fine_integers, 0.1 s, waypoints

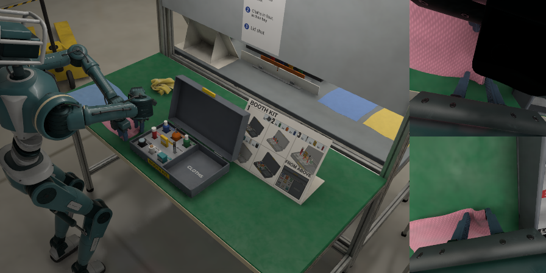R 468 -106 813, -4 4 -100, -4 -100 -4, 35. L 371 -105 813, 6 3 -100, -1 -100 -4, 35. Base. Camera -400 -1443 2094, 54 54 -65, 71 -70 1
46844,-10588,81338,-31035,548,663,3539,37079,-10518,81347,-31052,192,-903,3531,0,0,0

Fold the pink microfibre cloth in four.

46832,-9863,81136,-30943,490,791,2805,37067,-9723,81140,-30915,173,-843,2810,13,-5,-5
